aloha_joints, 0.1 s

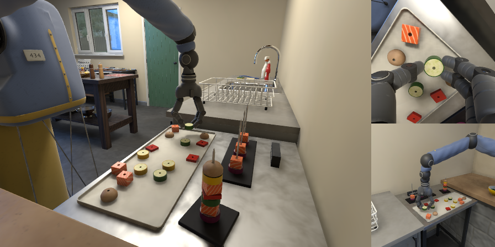R joints 105 9 -110 97 -71 12 146, 731 105 60, 1 0 -100, 86 52 1, 31, tips 0 -28 176, 15 25 178, -15 26 178. Torso joints 658. Camera 917 -664 340, -24 91 -34, 97 25 1
[1.840, 0.160, -1.927, 1.691, -1.231, 0.212, 2.550, 0.20, 0.000, -0.028, 0.176, 0.015, 0.025, 0.178, -0.015, 0.026, 0.178, 0.658]

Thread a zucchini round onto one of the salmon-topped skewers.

[1.897, 0.158, -1.936, 1.652, -1.239, 0.289, 2.373, 0.11, 0.000, -0.024, 0.175, 0.015, 0.023, 0.178, -0.015, 0.022, 0.177, 0.658]
